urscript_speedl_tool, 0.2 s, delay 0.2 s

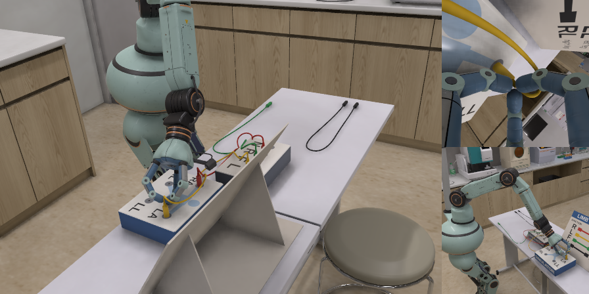R -165 593 804, -20 64 -75, -21 -77 -60, 6, tips 0 -12 131, 9 4 132, -10 4 132. Base. Camera 1417, -3 49 87, 100 6 0

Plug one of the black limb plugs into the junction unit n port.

speedl(in_tool([0.012, 0.046, -0.159, -0.01, -0.04, 0.04]), a=5)
rq_move(218)
set_thumb([0.000, 0.000, 0.000])
set_index([0.000, 0.000, 0.000])
set_middle([0.000, 0.000, 0.000])
set_base([0.000, 0.000, 0.00])
